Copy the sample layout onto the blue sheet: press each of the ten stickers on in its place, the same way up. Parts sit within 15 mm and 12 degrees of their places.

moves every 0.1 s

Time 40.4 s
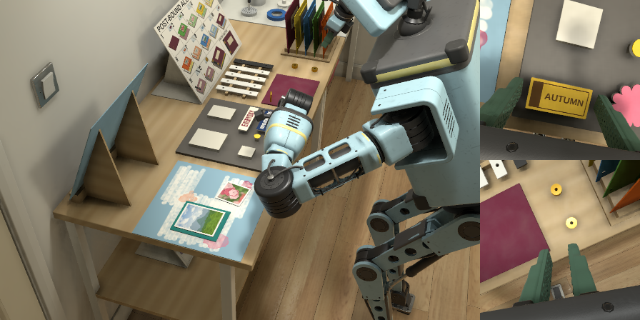C541 R570751689468593520553500585020e656712713 L521781572472596509532500595076e521737492

hold
hold
L500498499
L499488497
L498478492500500500504
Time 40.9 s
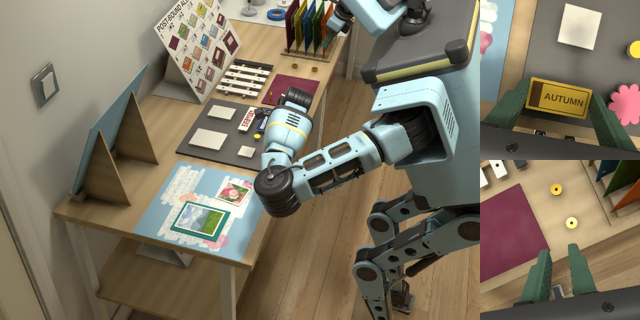C541 R570751689468593520553500585020e656712713 L521777571472596509532500595069e521736491

L492482476500498500500
L485491460500497500500
L482498451500497499500
L481501448500496500500
L481502448500496500500
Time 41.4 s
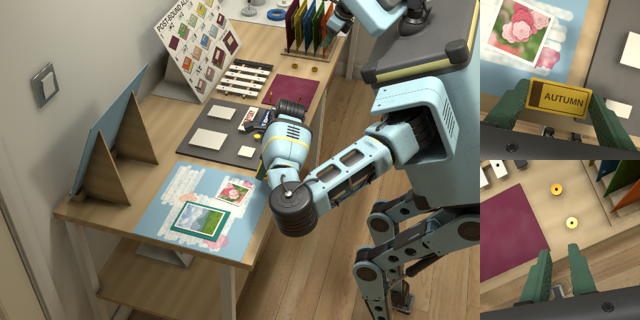C541 R570751689468593520553500585020e656712713 L513774548472596508526500596069e528728470

L480501448500496500500
L480501448500496500500
L480502447500496500500
L480502447500496500500
L481501448500497500500
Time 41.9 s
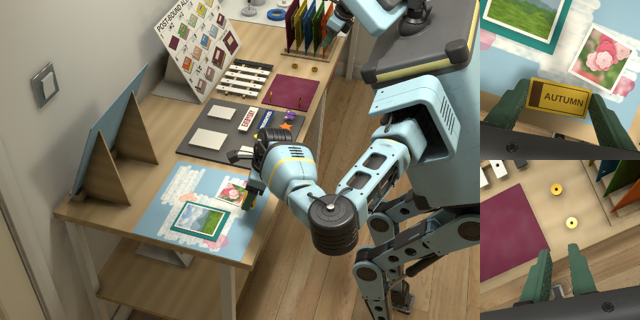C541 R570751689468593520553500585020e656712713 L502774520472596506520500598069e546716447

L481502447499496500500
L481505450499496501500
L486512464500497501500
L492519479
L497522491
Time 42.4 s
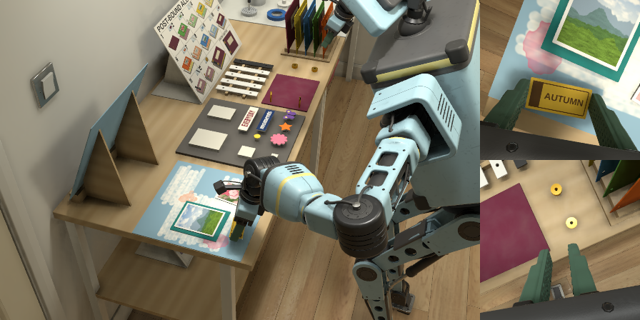C541 R570751689468593520553500585020e656712713 L495781500471596504515500599069e557708439

L499520497
L500512500
hold
hold
hold
L500500500500500499510
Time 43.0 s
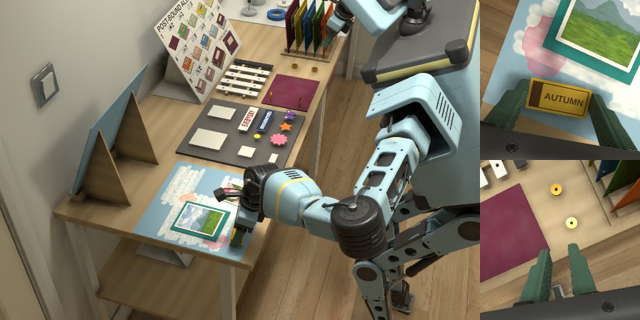C541 R570751689468593520553500585020e656712713 L495785500471596504515500599069e557709440

L500500500500500499507
hold
hold
hold
L500495500
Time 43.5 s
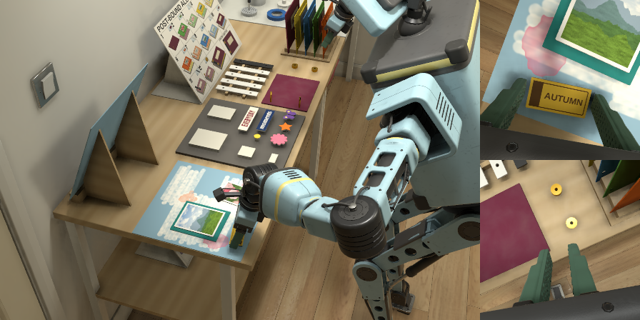C541 R570751689468593520553500585020e656712713 L495785500472596504515500599076e556709440

L500490502
L501491511502500500500
L501495521504500500500
L501498526505500499500
L501501525505500499500
